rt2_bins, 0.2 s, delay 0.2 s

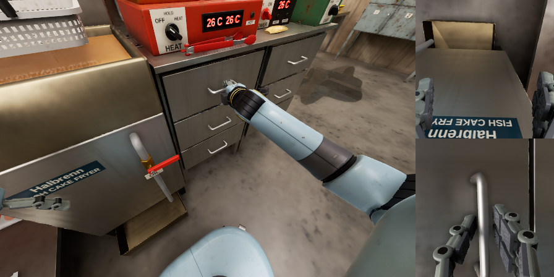R 532 -385 82, 87 -37 -31, -34 -1 -94, 20. L 402 243 19, -1 1 -100, 0 100 1, 104. Camera 145 -43 368, 55 -36 -75, -55 -83 0

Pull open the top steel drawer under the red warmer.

0 128 128 128 128 128 128 255 128 128 128 128 128 128 0
